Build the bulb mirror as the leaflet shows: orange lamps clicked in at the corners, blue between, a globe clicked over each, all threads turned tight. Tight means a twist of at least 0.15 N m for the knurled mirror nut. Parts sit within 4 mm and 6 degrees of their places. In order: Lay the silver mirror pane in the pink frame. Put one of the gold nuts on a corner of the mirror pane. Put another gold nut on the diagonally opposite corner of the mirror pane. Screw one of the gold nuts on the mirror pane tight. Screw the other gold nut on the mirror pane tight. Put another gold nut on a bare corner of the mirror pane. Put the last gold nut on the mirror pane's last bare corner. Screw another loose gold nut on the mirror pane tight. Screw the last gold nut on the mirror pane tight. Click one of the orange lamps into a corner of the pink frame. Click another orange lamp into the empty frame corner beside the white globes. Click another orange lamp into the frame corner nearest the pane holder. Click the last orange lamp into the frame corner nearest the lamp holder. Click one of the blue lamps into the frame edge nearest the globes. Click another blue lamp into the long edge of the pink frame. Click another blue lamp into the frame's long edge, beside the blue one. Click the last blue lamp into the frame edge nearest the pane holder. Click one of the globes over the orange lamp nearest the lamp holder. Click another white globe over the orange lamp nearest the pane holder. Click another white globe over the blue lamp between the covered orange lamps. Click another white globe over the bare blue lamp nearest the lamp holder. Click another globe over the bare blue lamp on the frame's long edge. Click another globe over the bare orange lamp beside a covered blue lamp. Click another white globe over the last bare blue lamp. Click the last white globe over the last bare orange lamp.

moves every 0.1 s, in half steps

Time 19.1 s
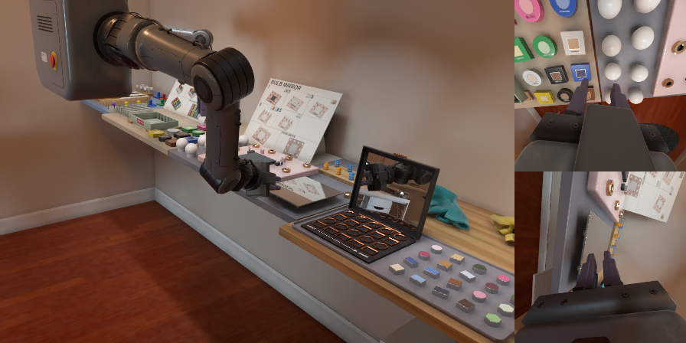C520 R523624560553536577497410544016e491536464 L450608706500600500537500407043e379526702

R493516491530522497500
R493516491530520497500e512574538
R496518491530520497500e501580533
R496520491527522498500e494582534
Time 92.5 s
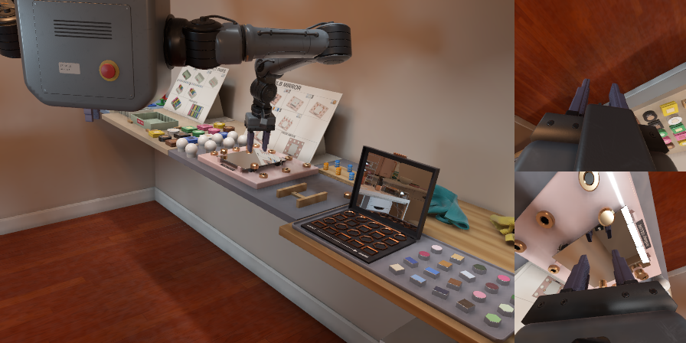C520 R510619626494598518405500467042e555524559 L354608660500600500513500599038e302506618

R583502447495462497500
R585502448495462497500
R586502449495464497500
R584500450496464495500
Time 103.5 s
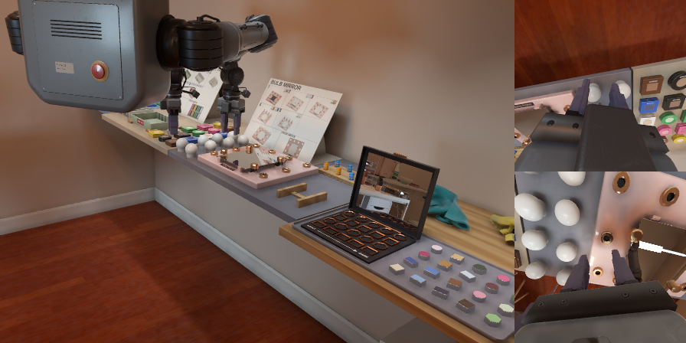C520 R485617668500600500588500453042e507522602 L432617663500600500473500596038e366518647

B500499428
B500500429
B500500432
B500500438
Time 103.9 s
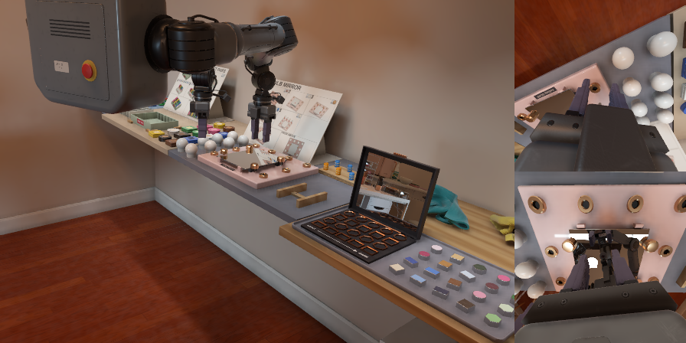C520 R513617649500600500576500435042e520522579 L460617655500600500495500600038e392518654

B500500447
B500500457
B500500468
B500500481
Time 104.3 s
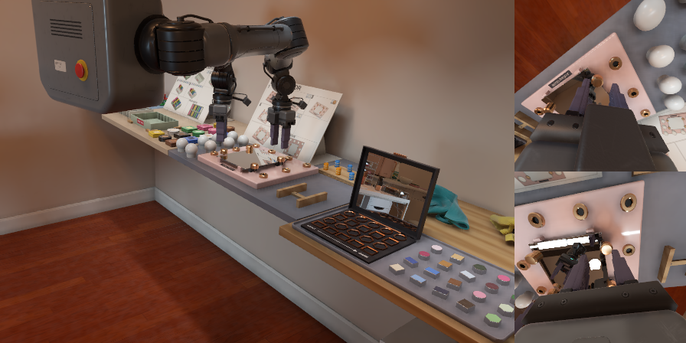C520 R528617633500600500566500425042e525522564 L476617647500600500509500600038e409518655

hold
hold
hold
hold
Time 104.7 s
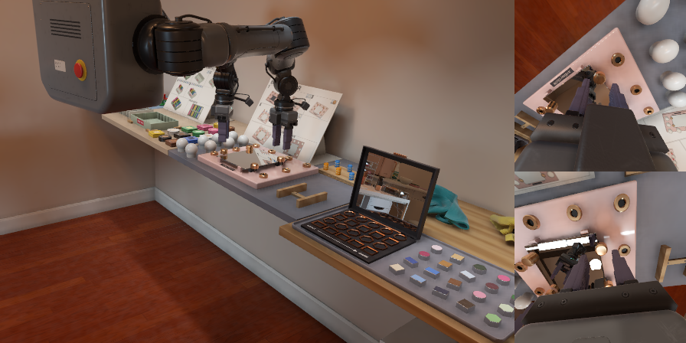C520 R529617632500600500565500424042e525522563 L477617646500600500510500599038e410518655

hold
hold
hold
R500512500500494500493 L500512500500494500497
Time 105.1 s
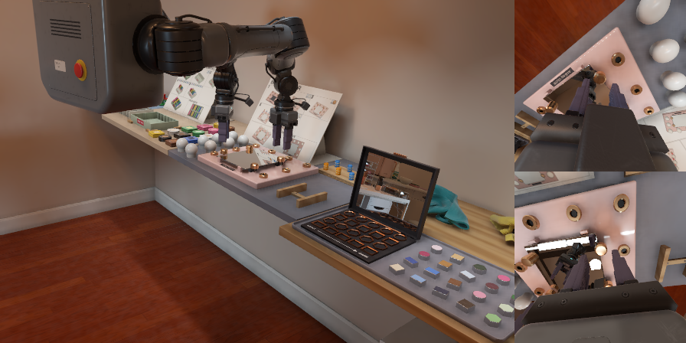C520 R529617632500600500566500424042e525522563 L477617646500600500509500600038e410518655

R501524498500488500500 L501526498500488500500
R501530498500486500500 L501530498500486500500
R501526498500488500500 L501524498500488500500
R500514500 L500514500
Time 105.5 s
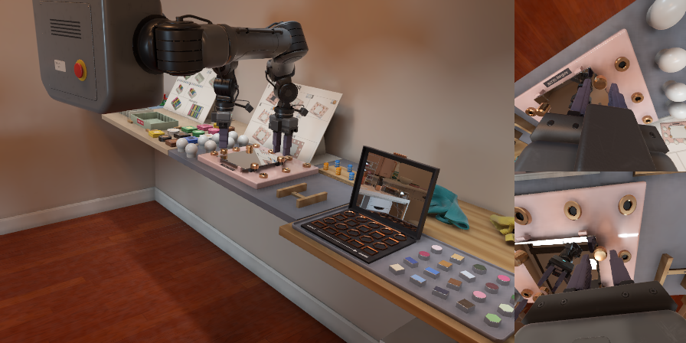C520 R529623631500600500572500431035e524524563 L477623646499600500500500600035e411522655

R500504500500498500500 L500504500501498498500
hold
hold
hold
hold
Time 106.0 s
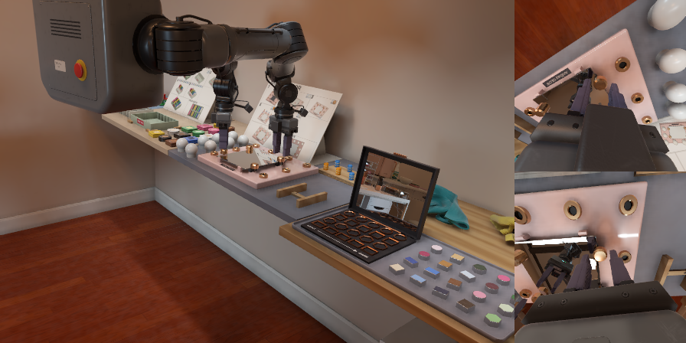C520 R529623631500600500572500431035e524525563 L477623646500600500500500600035e411523655

R501512503 L502514501
R501526503 L503526502
R500526500 L502526501
R501520498 L500520500
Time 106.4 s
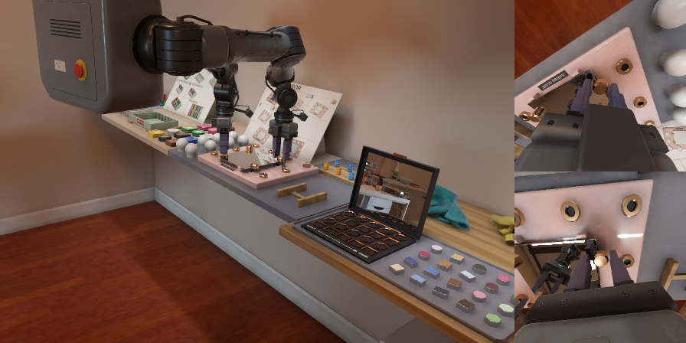C520 R529628632500600500572500431035e523527564 L478628646500600500500500600035e412525655

hold
R500502500501496498500 L499504502499494502500
R499500502501480498500 L500500500499466502500
R500500500500464500500 L501500498500438500500
